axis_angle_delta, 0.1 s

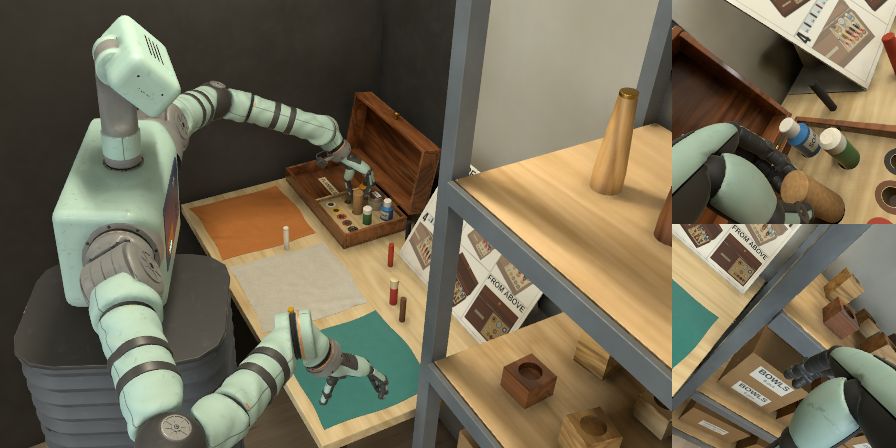R 400 -258 202, 0 0 -100, 99 17 0, 81, tips 13 -10 103, 18 89 104, 3 90 105. L 482 531 95, 0 -4 -100, -100 9 -1, 20, tips 13 -21 104, 18 -55 106, 3 -51 104. Base. Camera 313 -1149 1218, 5 81 -59, 100 -6 0

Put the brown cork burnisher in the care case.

right position: 0.0 0.0 0.0; rotation: 1.00 0.08 0.05 0.1; thumb: 0.0 0.0 0.0; index: 0.0 0.0 0.0; middle: 0.0 0.0 0.0
left position: 0.0 0.0 -0.4; gripper: 0.5; thumb: 0.2 -1.3 -0.3; index: -0.1 1.1 -0.3; middle: 0.0 0.1 0.0
base: 0.0 0.0 0.0
